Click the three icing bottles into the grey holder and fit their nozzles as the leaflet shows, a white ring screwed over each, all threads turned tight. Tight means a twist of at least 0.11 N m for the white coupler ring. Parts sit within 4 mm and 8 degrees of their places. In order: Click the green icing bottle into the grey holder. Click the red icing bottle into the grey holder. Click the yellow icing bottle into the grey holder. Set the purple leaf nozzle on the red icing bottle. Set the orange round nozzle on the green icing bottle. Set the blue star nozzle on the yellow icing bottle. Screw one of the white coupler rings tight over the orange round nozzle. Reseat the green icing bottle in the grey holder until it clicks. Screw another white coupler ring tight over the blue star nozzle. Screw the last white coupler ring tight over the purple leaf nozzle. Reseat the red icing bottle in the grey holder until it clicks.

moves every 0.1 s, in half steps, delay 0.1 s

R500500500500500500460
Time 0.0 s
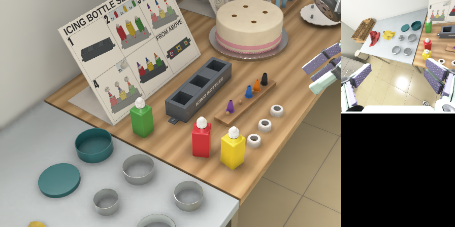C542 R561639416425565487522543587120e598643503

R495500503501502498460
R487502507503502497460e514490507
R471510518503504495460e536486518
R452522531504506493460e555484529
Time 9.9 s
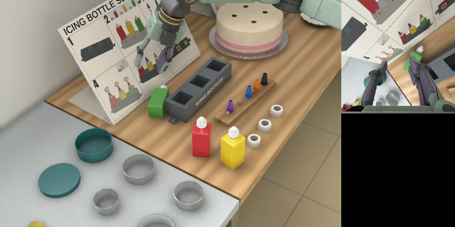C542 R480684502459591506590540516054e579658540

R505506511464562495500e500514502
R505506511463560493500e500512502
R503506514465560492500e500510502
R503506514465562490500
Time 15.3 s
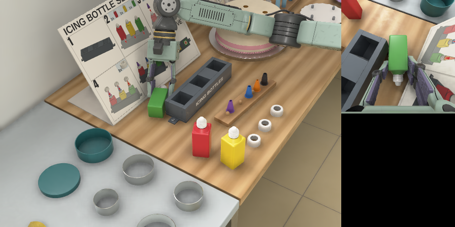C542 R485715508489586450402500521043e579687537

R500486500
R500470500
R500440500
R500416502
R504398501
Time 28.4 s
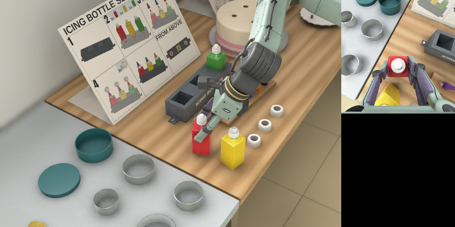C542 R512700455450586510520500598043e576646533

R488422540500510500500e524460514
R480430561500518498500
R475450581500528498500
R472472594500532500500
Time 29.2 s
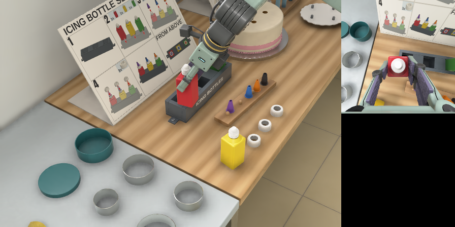C542 R504685484456587523548500588043e585639541

R486510549500520502500
R492510525500512502500
R498506509
R500502502502502500500
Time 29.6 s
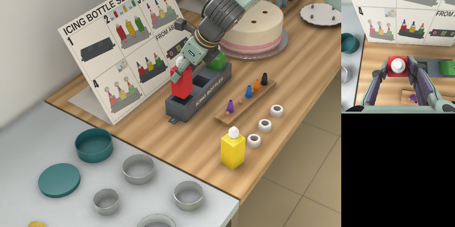C542 R501687493458586529558500582043e587641543

hold
hold
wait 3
R500508500
R500518500
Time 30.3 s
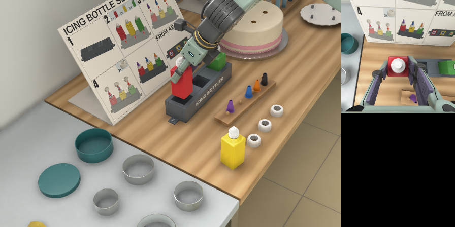C542 R501688494459586530558499581043e586640542

R500526500
R500530500
R500534500500498500500e501510506
R500540500
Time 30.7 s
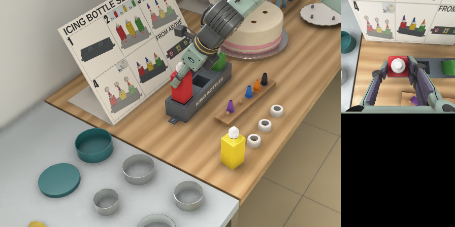C542 R501692494459586530558499581043e586643543

R500540500
R502542500
R502536500
R502528500
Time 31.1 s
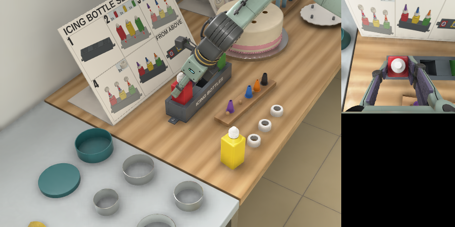C542 R501701494459586530558499582043e585647544

R502524500
R500530500
hold
R500528502497500497500
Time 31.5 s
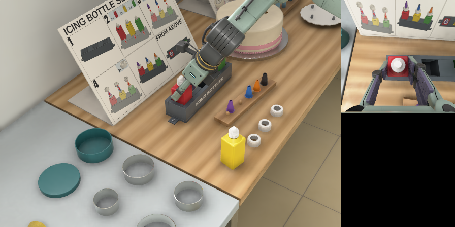C542 R501703494457585530558500582044e585648544

hold
hold
R500510500499500496500
R500494500500500500500
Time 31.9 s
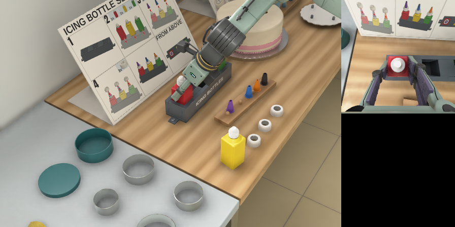C542 R501703494456585530558501582043e585648544

R500490500
hold
hold
R500494500
R500498500
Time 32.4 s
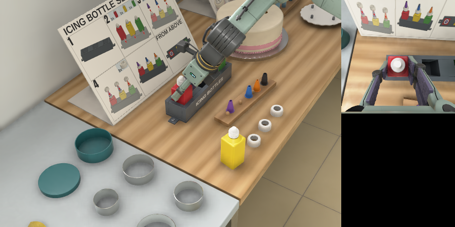C542 R501703494456585530558501582043e586648544

hold
R500500500500500500517
hold
hold
hold
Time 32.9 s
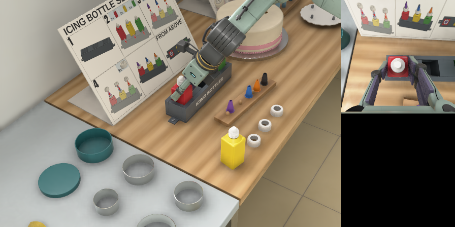C542 R501703494456585530558501582050e586648544

hold
hold
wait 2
R505488497e501486498
R514472490
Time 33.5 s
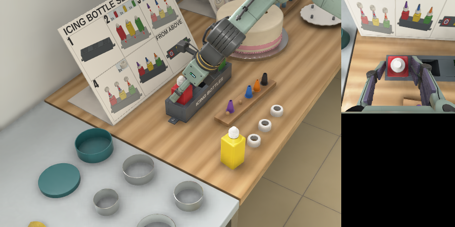C542 R501702493456585530558501582061e586647544

R526448481
R538434472500498498503
R544434462500486494500
R549450457499472490500e515474502
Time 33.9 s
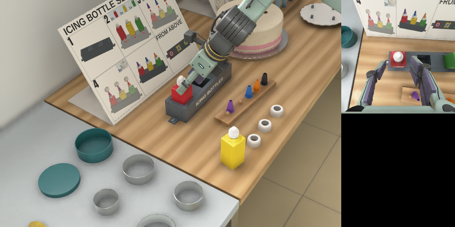C542 R507692489456585529556500583062e587643544

R546470455499458488500e519488512
R546484453497450486500e519504518
R545492451497444486500e515514519
R545494449497442488500e513518517
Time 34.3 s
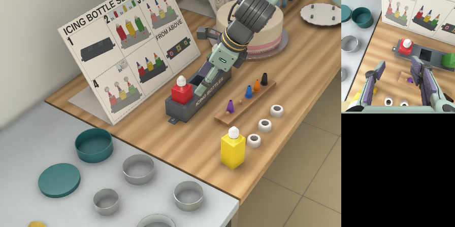C542 R517686479457589515529498596064e590640546

R545496449496444493500e510524516
R545496449495444495500e510526516
R547496449495442497500
R547494449496444501500
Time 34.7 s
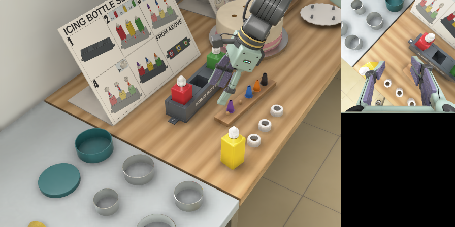C542 R526685469459591495487499599064e593644550

R548494446495444503500
R548496444495444505500
R541500450494448508500e502538510
R531506459494454510500e504536509
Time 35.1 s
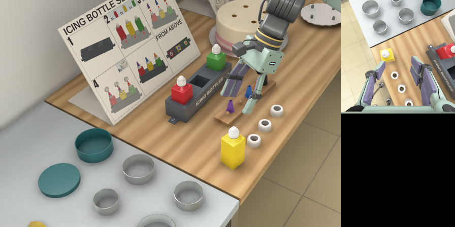C542 R536684457461589477449501586064e594651552

R515512471496470507500
R505514480499484502500
R501510489
hold
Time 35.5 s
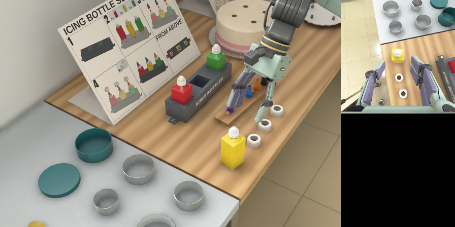C542 R539686452463587468434500575064e594657553

R500500500498500500500
hold
hold
hold
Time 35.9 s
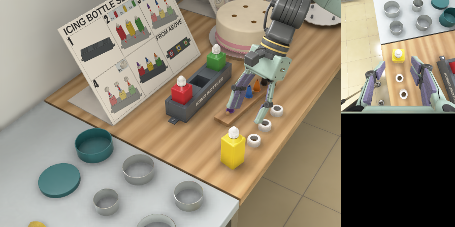C542 R539686452463587467433500575064e593658553

R495510497
R489524490
R481546482
R474560478
R473562476
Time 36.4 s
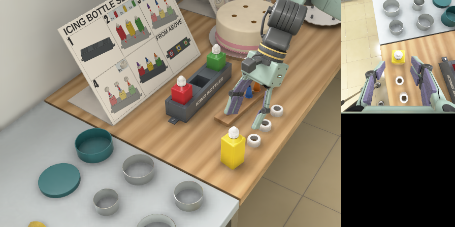C542 R537691450463587467434500575064e591660552

R476556479e482518486
R481542484
R487530489
R494516493
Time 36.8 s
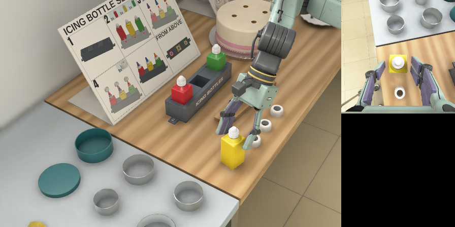C542 R532702445463587467434500575064e587665549

hold
hold
R500500500500500500468
R500500500
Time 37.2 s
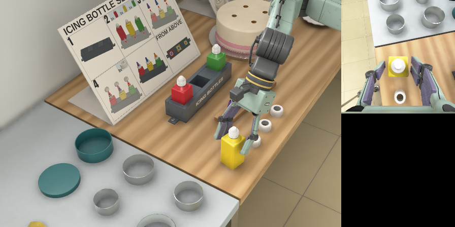C542 R531704445463587467434500575064e587666548

hold
hold
hold
hold
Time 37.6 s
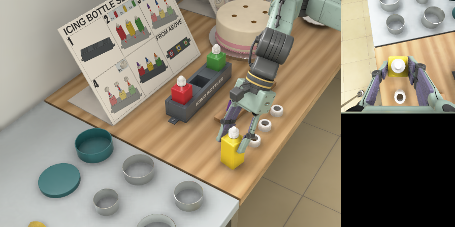C542 R531704445463587467434500575044e587666548

hold
hold
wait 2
R500486500
R500470500
